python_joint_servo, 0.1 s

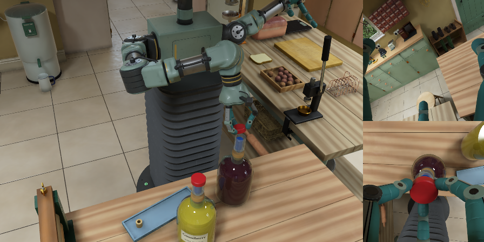R joints 104 17 -80 90 -128 113 -25, 551 -12 325, 28 12 -95, -44 -87 -24, 37, tips 0 -26 146, 24 14 146, -22 12 146. L joints 34 109 31 138 -115 84 -57, 346 346 588, 97 0 -23, -1 -100 -4, 142, tips 0 82 147, 71 -41 147, -71 -41 147. Torso joints 383. Base. Camera 1276 -485 1027, -73 28 -63, 35 94 0
right.servo_j([1.818, 0.296, -1.401, 1.570, -2.225, 1.973, -0.438])
right.gripper.move(0.037)
right.move_thumb(0.000, -0.026, 0.146)
right.move_index(0.024, 0.014, 0.146)
right.move_middle(-0.022, 0.012, 0.146)
left.servo_j([0.586, 1.899, 0.549, 2.414, -2.005, 1.469, -0.991])
left.gripper.move(0.142)
left.move_thumb(0.000, 0.082, 0.147)
left.move_index(0.071, -0.041, 0.147)
left.move_middle(-0.071, -0.041, 0.147)
torso.move(0.383)
base.move(0.000, 0.000, 0.000)

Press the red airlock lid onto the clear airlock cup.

right.servo_j([1.802, 0.289, -1.416, 1.574, -2.246, 1.959, -0.423])
right.gripper.move(0.021)
right.move_thumb(0.000, -0.005, 0.137)
right.move_index(-0.002, -0.001, 0.132)
right.move_middle(0.003, -0.003, 0.132)
left.servo_j([0.585, 1.900, 0.550, 2.414, -2.005, 1.468, -0.990])
